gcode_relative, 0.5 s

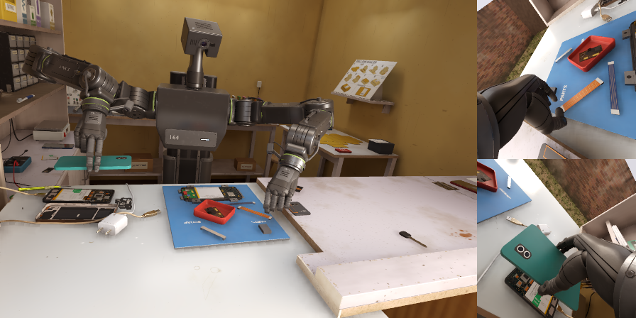R 518 -238 103, 2 -8 -100, 99 14 1, 72, tips 13 -2 105, 20 82 105, 6 82 106, -9 36 47, -19 35 43. L 608 194 27, -2 -4 -100, -81 59 0, 7, tips 15 -26 90, 15 -53 91, 5 -37 62, -8 -34 55, -18 -33 50. Base. Camera 1260 -37 375, -93 19 -31, 16 98 12

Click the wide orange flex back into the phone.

T1 G91 G1 X0.0 Y0.0 Z0.0 A0.0 B0.0 C0.0 S57.0
T2 G91 G1 X0.9 Y-0.3 Z-9.7 A0.0 B0.0 C0.0 S6.7
